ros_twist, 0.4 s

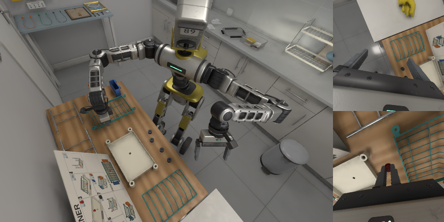R 498 -191 99, 0 0 -100, -51 -86 0, 12. L 426 365 255, 35 24 -91, 57 -82 0, 110. Base. Camera 739 303 852, -54 -28 -79, -55 84 7

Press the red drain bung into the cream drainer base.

right_twist: {linear: {x: 0.049, y: 0.211, z: -0.021}, angular: {x: 0.00, y: 0.00, z: 0.21}}
right_gripper: {position: 0.000}
left_twist: {linear: {x: 0.000, y: 0.000, z: 0.000}, angular: {x: 0.00, y: 0.00, z: 0.00}}
left_gripper: {position: 0.110}
cmd_vel: {linear: {x: 0.000, y: 0.000}, angular: {z: 0.000}}
